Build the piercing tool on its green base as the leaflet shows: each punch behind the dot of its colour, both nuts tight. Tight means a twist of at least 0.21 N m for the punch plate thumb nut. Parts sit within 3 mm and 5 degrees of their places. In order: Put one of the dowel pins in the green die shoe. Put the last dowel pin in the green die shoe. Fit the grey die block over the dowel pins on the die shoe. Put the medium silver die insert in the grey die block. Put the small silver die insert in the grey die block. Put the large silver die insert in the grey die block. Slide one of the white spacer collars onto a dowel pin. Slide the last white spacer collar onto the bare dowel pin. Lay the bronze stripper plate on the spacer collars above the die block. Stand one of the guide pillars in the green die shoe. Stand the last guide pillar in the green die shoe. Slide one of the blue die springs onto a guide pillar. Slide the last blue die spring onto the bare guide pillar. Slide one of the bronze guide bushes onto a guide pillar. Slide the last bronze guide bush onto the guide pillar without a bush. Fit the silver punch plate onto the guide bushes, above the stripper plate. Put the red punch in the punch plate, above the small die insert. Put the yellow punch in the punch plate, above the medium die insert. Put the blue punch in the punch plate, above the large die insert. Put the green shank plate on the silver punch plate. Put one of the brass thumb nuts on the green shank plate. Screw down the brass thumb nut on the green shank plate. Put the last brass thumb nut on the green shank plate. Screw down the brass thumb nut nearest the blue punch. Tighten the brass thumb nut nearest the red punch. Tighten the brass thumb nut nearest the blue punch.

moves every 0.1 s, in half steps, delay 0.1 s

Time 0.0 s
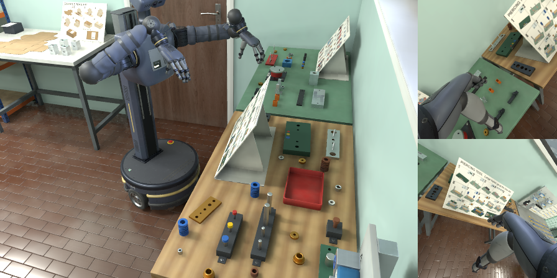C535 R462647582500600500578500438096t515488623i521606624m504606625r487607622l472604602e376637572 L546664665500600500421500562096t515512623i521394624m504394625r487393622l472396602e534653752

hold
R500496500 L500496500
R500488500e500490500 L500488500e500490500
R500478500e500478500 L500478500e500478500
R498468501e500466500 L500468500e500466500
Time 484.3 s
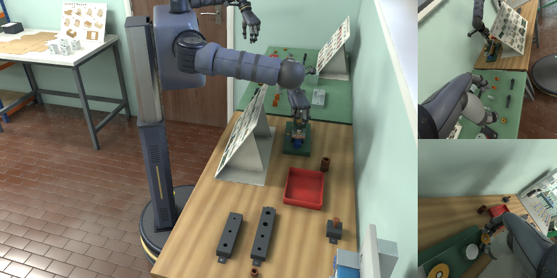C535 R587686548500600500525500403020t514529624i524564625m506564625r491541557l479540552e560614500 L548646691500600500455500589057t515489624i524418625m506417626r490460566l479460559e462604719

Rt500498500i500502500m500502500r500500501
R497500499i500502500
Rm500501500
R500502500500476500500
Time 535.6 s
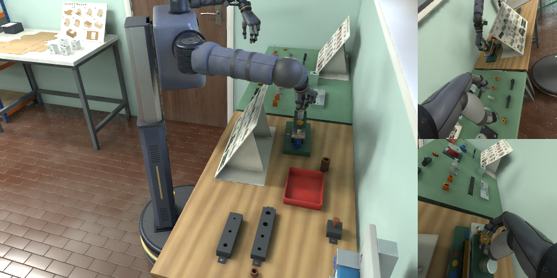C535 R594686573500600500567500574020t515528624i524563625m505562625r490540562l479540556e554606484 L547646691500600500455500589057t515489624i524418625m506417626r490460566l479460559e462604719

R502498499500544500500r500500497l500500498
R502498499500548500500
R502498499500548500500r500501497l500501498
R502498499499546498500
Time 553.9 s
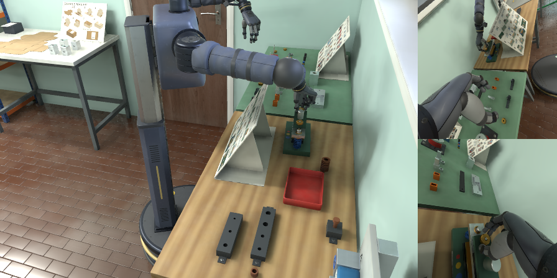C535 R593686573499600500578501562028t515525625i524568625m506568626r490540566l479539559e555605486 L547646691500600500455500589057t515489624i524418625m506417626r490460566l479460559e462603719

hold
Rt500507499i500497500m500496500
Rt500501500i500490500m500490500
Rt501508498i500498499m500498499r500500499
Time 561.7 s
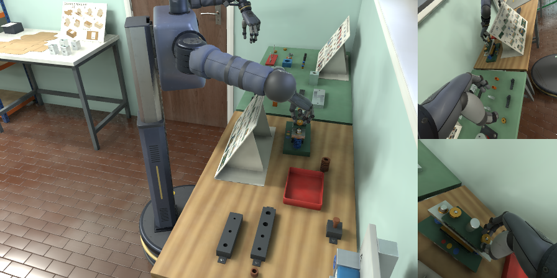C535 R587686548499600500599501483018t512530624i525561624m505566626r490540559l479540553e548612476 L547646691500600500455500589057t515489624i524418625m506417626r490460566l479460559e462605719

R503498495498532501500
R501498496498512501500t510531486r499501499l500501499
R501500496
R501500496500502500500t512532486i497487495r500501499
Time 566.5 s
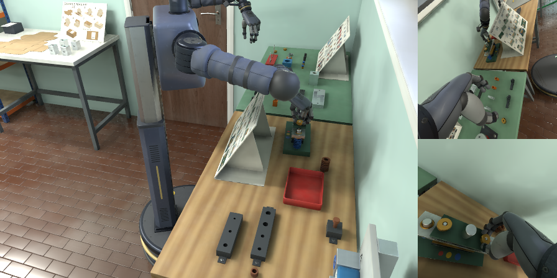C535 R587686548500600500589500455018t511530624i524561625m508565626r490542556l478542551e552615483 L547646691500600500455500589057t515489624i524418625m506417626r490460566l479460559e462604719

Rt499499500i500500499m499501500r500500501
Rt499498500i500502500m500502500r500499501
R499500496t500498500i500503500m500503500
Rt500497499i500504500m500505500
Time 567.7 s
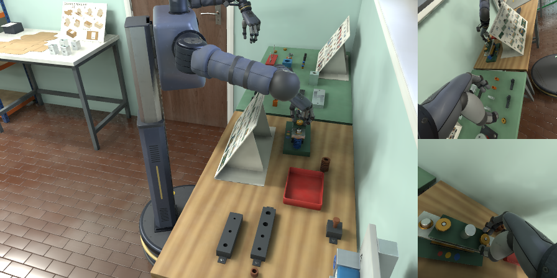C535 R587686548500600500589500454031t515524624i524570626m506570625r490540565l478540557e552615483 L547646691500600500455500589057t515489624i524418625m506417626r490460566l479460559e462604719

R499476498500498500500
R500456494500494500500t500495500i500505500m500504500l501499501
R495444478500484500500t500487500i500513500m500513500
R493444465500472500500t500486500i500514500m500514500
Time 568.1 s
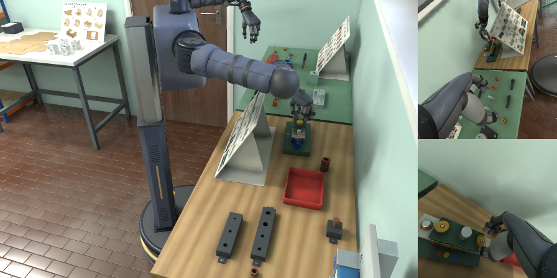C535 R587680547500600500591500458036t515521624i524572626m506572625r490540566l479540559e552612481 L547646691500600500455500589057t515489624i524418625m506417626r490460566l479460559e462604719

R492452456502464499500l500500501
R491458454502462499500e439468430
R492462456500462500500
R493464458500462500500
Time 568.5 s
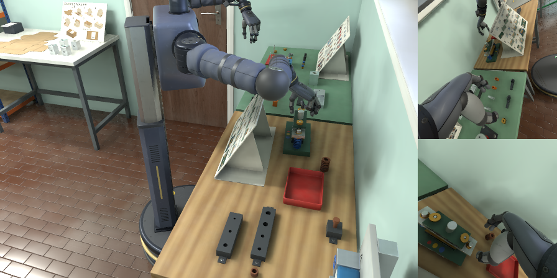C535 R585669537500600500599500483060t515509624i524584626m506585625r490540566l479539560e540605466 L547646691500600500455500589057t515489624i524418625m506417626r490460566l479460559e462604719

R490464457500464500500
R492464456500464500500
R492466456500464500500
R493468460500466500500
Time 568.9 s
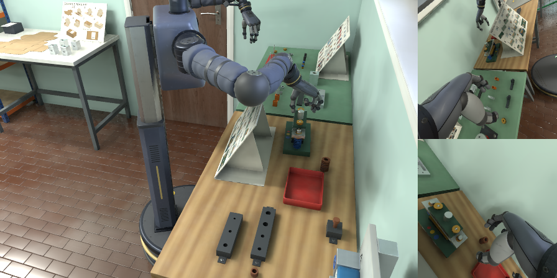C535 R583661528500600500599500511060t515509624i524584626m506585625r490540566l478539560e525602454 L547646691500600500455500589057t515489624i524418625m506417626r490460566l479460559e462604719

R495476472500474500500
R496484482500484500500
R499492490500492500500
hold
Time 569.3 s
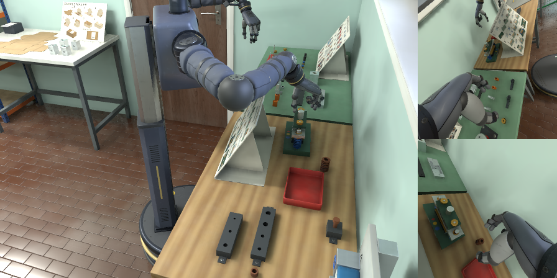C535 R582657522500600500596500528060t515509624i524584626m506585625r490540566l478539560e514602448 L547646691500600500455500589057t515489624i524418625m506417626r490460566l479460559e462604719

hold
R500500500
hold
hold
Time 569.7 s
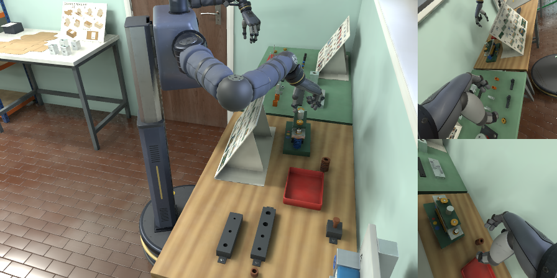C535 R582657522500600500596500528060t515509624i524584626m506585625r490540566l478539560e513602448 L547646691500600500455500589057t515489624i524418625m506417626r490460566l479460559e462604719

hold
hold
hold
hold
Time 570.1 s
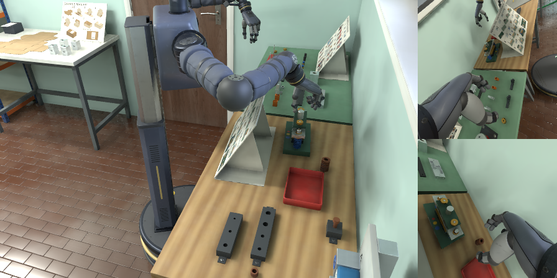C535 R582657522500600500596500528060t515509624i524584626m506585625r490540566l478539560e513602448 L547646691500600500455500589057t515489624i524418625m506417626r490460566l479460559e462604719

done
